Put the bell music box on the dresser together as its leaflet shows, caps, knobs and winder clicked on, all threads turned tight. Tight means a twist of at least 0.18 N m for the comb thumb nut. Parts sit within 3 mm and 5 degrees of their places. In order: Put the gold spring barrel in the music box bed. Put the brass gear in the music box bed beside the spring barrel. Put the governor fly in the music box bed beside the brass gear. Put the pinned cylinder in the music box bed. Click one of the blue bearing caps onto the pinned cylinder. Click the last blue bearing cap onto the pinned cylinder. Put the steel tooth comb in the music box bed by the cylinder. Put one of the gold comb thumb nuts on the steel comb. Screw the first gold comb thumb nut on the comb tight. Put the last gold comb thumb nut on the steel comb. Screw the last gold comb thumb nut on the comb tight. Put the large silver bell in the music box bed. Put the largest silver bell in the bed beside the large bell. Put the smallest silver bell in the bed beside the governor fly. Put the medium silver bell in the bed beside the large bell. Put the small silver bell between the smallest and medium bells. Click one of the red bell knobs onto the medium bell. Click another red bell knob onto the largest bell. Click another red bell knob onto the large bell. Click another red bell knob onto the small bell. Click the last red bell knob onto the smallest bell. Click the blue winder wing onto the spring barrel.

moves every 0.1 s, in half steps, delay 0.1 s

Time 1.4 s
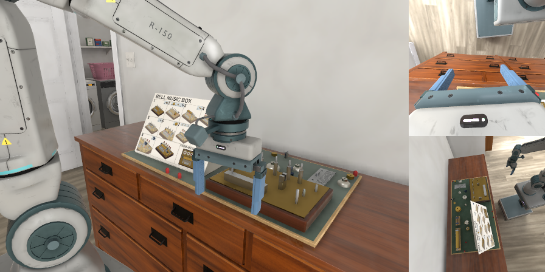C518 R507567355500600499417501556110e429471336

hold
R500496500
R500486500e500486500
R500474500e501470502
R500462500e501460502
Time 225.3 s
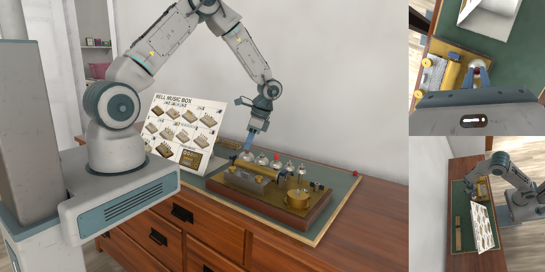C518 R537584471472596508528500596014e494464451

R500526500
R501514499
R503500500
R503498500
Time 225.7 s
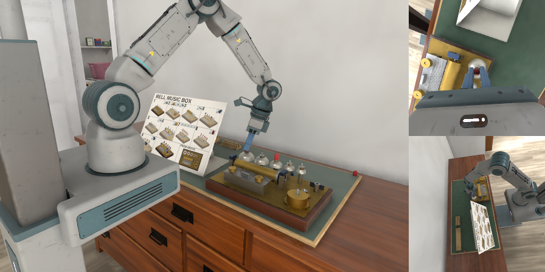C518 R537585471473596508528500596014e494464451

hold
hold
R503498500500500500522
hold
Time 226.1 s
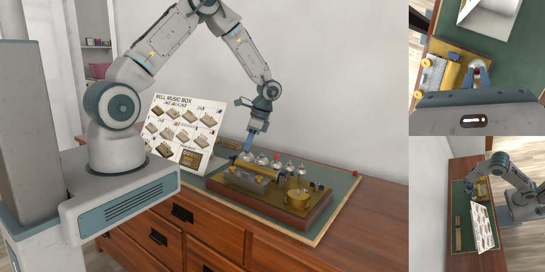C518 R537585471473596507528501596013e494464451

hold
hold
R500490500
R500472500
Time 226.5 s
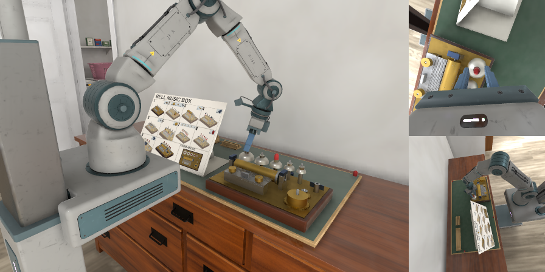C518 R537584471473596507528501596035e494464451

R501456504
R502446511500502500500
R504454531501506501500
R507476556503510503500
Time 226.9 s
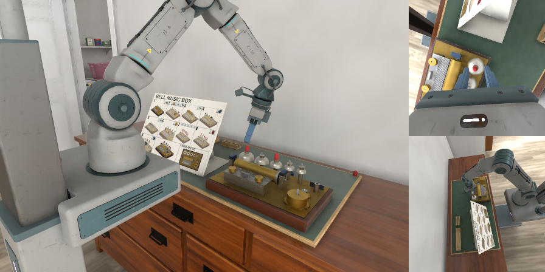C518 R538575473473596508529500596035e490460450

R505498580501512504500
R497512598501516504500
R483518607501516504500
R474518608503516503500
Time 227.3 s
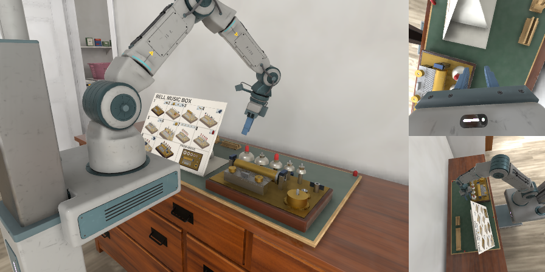C518 R538575491471595512539501592035e490464455

R465518604503516503500
R458518603503514503500
R451518601503512503500
R446518598503512503500
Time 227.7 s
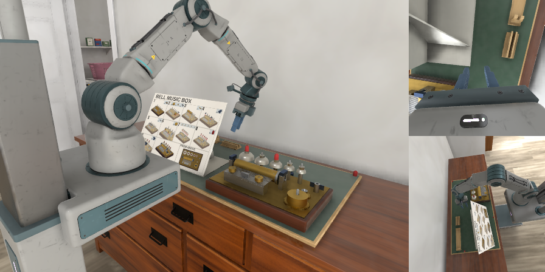C518 R530579514470594516549500587035e488470465

R442516593503512503500
R439518590501512501500
R436518590501512501500
R432518589503510503500
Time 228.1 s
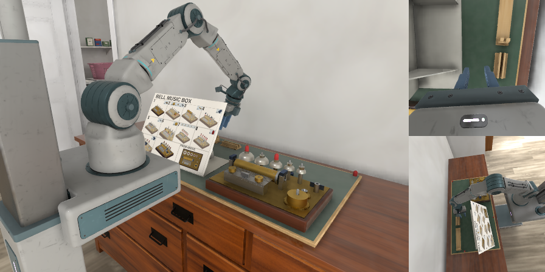C518 R517583534470594519556501583035e483475474

R432516586504510502500
R431518584503510500500
R428516584501508501500
R425518581501508501500
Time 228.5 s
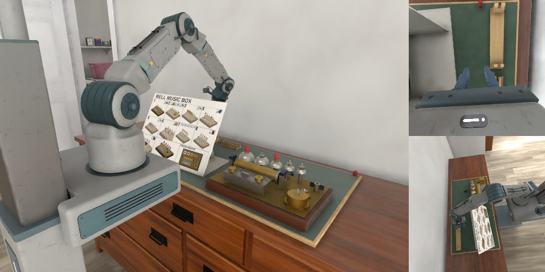C518 R502586553471593523562500578035e475480482

R427518580504508502500e456534537
R424518580503508503500
R423518578501508501500
R423518578501508501500
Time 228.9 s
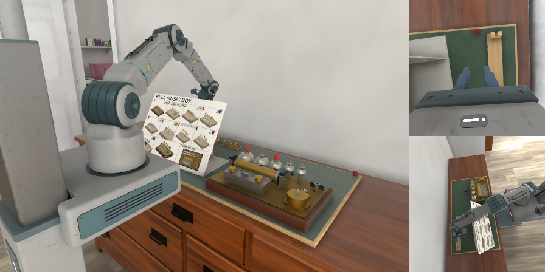C518 R486590571471592526567501574035e466488490

R423516576503508500500
R424516574503508500500
R433520563501506501500
R451530544501504501500
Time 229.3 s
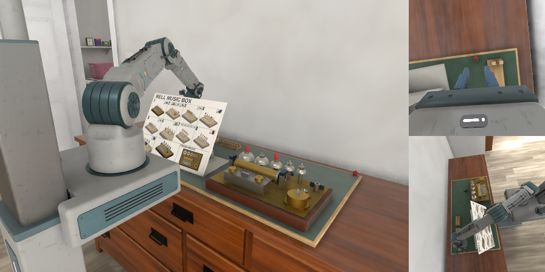C518 R469594587472592528571500570035e457499497

R473532527
R488526511
R497516503
hold
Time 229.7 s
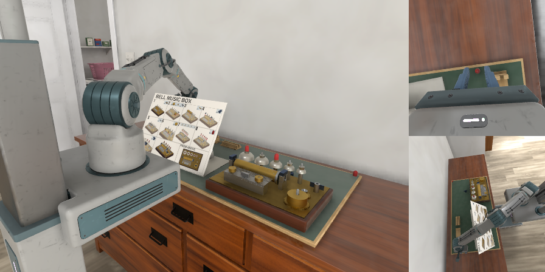C518 R464600592472592529572500569035e454508500

hold
hold
R501510499
R503522500
R503532500
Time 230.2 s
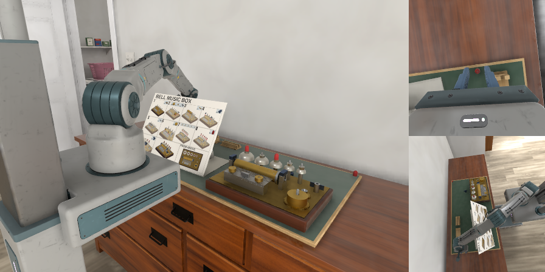C518 R464602592472591529572500570035e454509500

R500536500
R500530500
R500520500
hold
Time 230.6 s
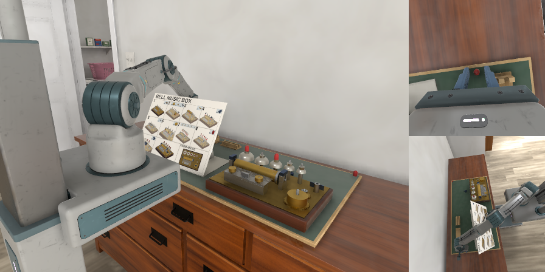C518 R464609593472591529572500569035e455514501

R500502500
hold
hold
R501500499500502500465
hold
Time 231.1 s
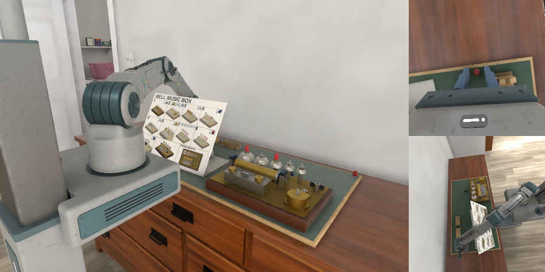C518 R464610593472591529572500569035e455515501

hold
hold
R500496500
R500480500
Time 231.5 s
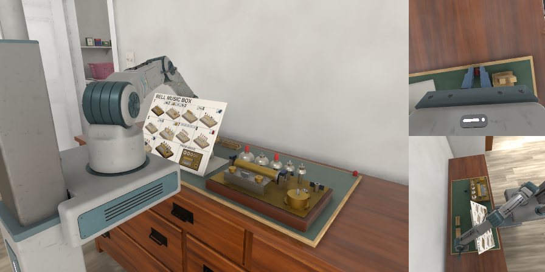C518 R464610592472591529573500569014e455515501

R501464499500498500500
R507450493500494500500
R519446485500490500500
R540452467500482500500
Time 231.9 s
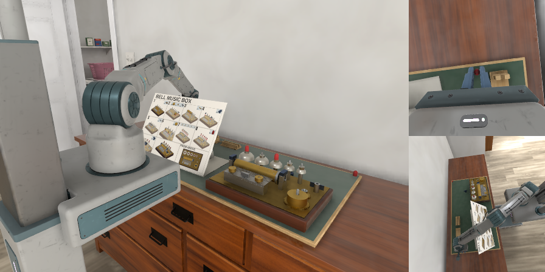C518 R465601592471591529570500571014e455510500

R561464448500472500500
R573470431500468500500
R573468423499468501500
R569466416499470501500
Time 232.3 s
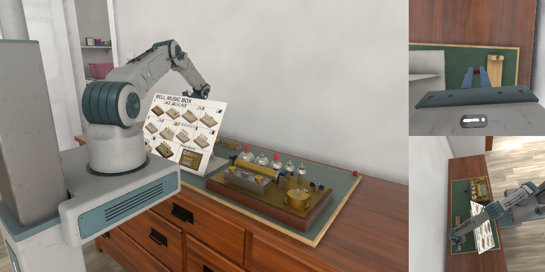C518 R478594580466591523555499584014e463500496

R568468414500472500500
R564470412500474500500e531454466
R562468411497476500500
R561468410497478500500
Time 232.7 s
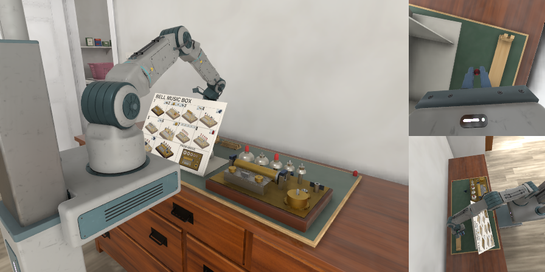C518 R493587561462591516537499593014e472490488

R560468408500480500500
R560468408500480500500
R557468408499480499500
R556468406499480499500
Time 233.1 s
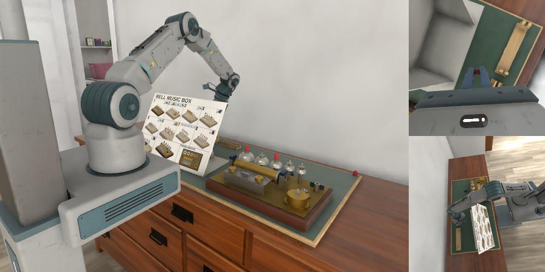C518 R506579541460591509522499598014e479480480

R554468405499482501500
R556468406499482501500
R553470406500482500500
R551474405500484500500
